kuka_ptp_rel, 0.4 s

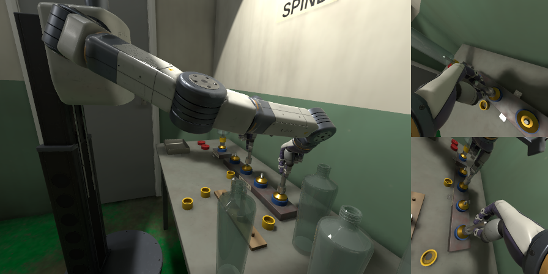R joints 63 30 -66 46 104 -65 -72, 673 -221 872, 1 3 -100, 28 96 3, 8, tips 15 34 124, 24 56 125, 6 57 125, -10 42 56, -22 41 51. L joints 69 -10 -86 43 41 -102 127, 630 1 876, 2 -1 -100, -28 -96 0, 5, tips 16 -35 124, 24 -59 125, 6 -50 123, -10 -43 56, -22 -42 51. Torso joints 748. Base. Camera 304 -748 1166, 15 94 -30, 99 -15 4

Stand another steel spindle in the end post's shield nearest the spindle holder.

R: PTP_REL {A1 -0.07, A2 -0.08, A3 0.07, A4 -0.23, A5 0.00, A6 -0.03, A7 -0.20}
R: GRIP(0.0)
R: SET_thumb({thumb_x -1.9, thumb_y 0.1, thumb_z 0.7})
R: SET_ring({ring_x -0.9, ring_y 0.8, ring_z 0.4})
R: SET_little({little_x -0.4, little_y 1.0, little_z -0.1})
L: PTP_REL {A1 0.00, A2 -0.10, A3 -0.01, A4 -0.23, A5 0.00, A6 0.09, A7 -0.09}
L: GRIP(0.0)
